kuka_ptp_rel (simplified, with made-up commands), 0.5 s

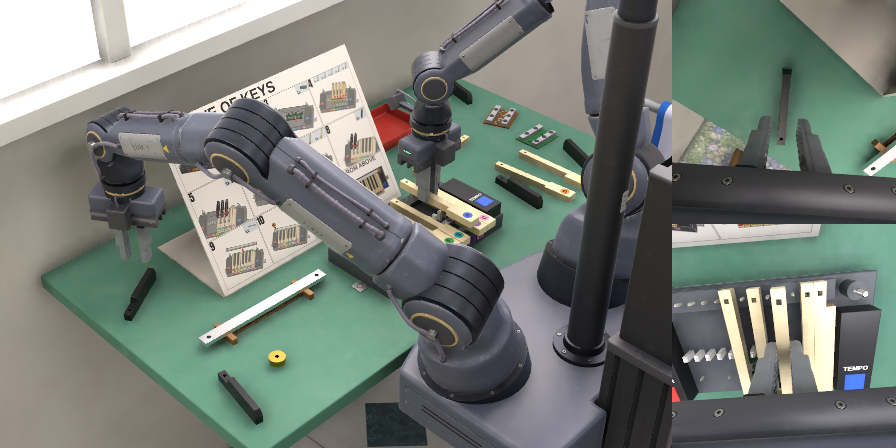R joints -13 27 10 117 -31 49 45, 376 -104 88, 0 0 -100, 0 -100 0, 11. L joints 14 47 4 59 -24 71 -62, 595 359 89, -1 0 -100, -85 -53 1, 25. Torso joints 470. Base. Camera -619 1057 1132, 59 -55 -59, -70 -72 -2

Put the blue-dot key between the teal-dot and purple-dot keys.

R: PTP_REL {A1 -0.04, A2 2.41, A3 -1.30, A4 1.15, A5 -1.89, A6 -3.50, A7 1.44}
R: GRIP(0.4)
L: PTP_REL {A1 1.18, A2 2.33, A3 -0.72, A4 2.78, A5 -0.66, A6 -5.66, A7 1.04}
